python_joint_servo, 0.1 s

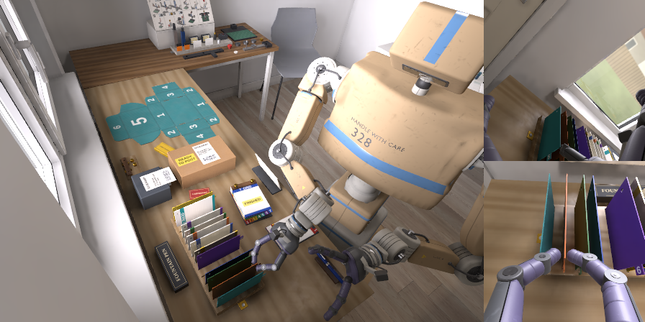R joints 49 -5 -76 74 63 -89 114, 537 -68 110, 68 -18 -71, -25 -97 0, 7, tips 0 -13 146, 0 11 146. L joints 20 20 -53 113 34 -30 152, 523 95 234, 95 -31 -3, -18 -61 77, 126, tips 0 91 136, 0 -90 136. Torso joints 427. Base. Camera 861 111 914, -52 -45 -72, -70 71 7
right.servo_j([0.857, -0.090, -1.327, 1.289, 1.095, -1.549, 1.989])
right.gripper.move(0.007)
right.move_thumb(0.000, -0.013, 0.146)
right.move_index(0.000, 0.011, 0.146)
left.servo_j([0.342, 0.341, -0.922, 1.978, 0.588, -0.530, 2.649])
left.gripper.move(0.126)
left.move_thumb(0.000, 0.091, 0.136)
left.move_index(0.000, -0.090, 0.136)
torso.move(0.427)
base.move(0.000, 0.000, 0.000)

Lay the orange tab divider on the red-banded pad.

right.servo_j([0.850, -0.089, -1.322, 1.288, 1.091, -1.537, 1.989])
right.move_thumb(0.000, -0.010, 0.146)
right.move_index(0.000, 0.010, 0.147)
left.servo_j([0.343, 0.341, -0.922, 1.976, 0.587, -0.530, 2.651])
